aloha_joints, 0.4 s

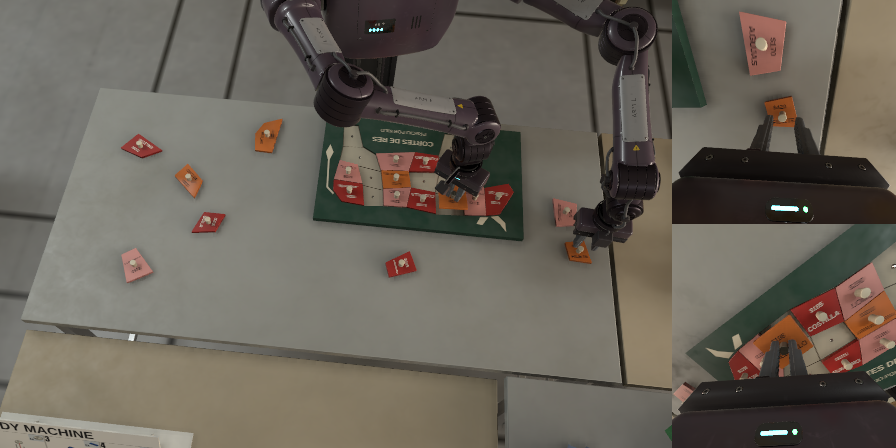R joints 92 -11 -111 79 -69 6 45, 402 120 66, 0 0 -100, -70 -71 0, 12. L joints 90 45 -114 61 -69 11 88, 571 394 51, 0 0 -100, 35 94 0, 30. Torso joints 742. Base. Camera 1060 -284 1345, -44 8 -90, 16 99 1
[1.567, 0.780, -1.982, 1.060, -1.201, 0.190, 1.529, 0.28, 1.614, -0.186, -1.930, 1.382, -1.213, 0.107, 0.786, 0.11, 0.742, 0.000, 0.000, 0.000]

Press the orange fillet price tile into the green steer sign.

[1.569, 0.783, -1.980, 1.068, -1.203, 0.186, 1.534, 0.28, 1.613, -0.179, -1.930, 1.394, -1.212, 0.101, 0.789, 0.00, 0.742, 0.000, 0.000, 0.000]
